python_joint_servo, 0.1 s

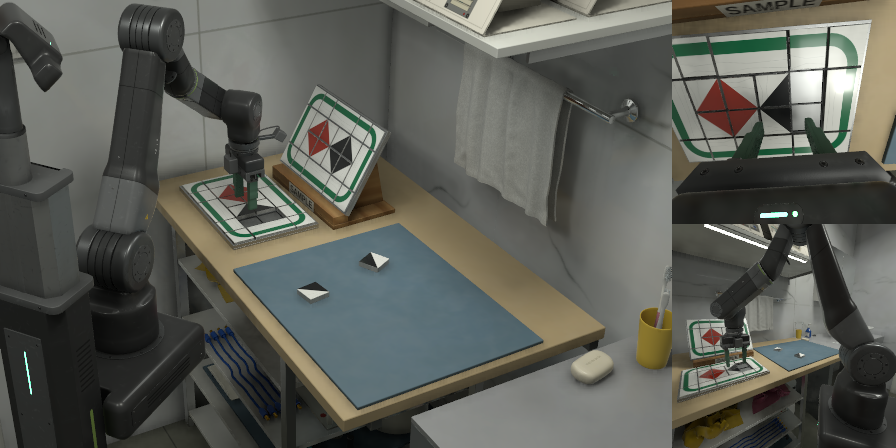R joints -5 35 91 0 54 40, 533 -20 53, 0 0 -100, -57 -82 0, 58. Torso joints 347. Base. Camera -1330 -1089 1215, 79 36 -50, 42 -91 2
arm.servo_j([-0.093, 0.610, 1.587, 0.004, 0.943, 0.702])
arm.gripper.move(0.058)
torso.move(0.347)
base.move(0.000, 0.000, 0.000)

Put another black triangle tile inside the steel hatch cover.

arm.servo_j([0.000, 0.581, 1.588, 0.003, 0.973, 0.558])
